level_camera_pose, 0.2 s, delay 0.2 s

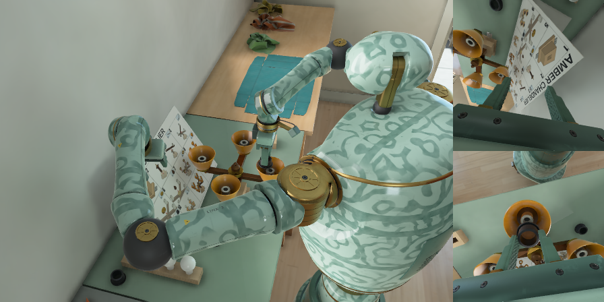R 104 829 923, 0 100 0, -26 0 -97, 36. L -227 723 792, 4 88 48, -100 1 7, 62. Base. Camera 1047, -2 66 76, 100 3 0
R526707481500600500474500403036 L443681448504588548400501507062 B500500500

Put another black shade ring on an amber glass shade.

R528709480500600500474500403026
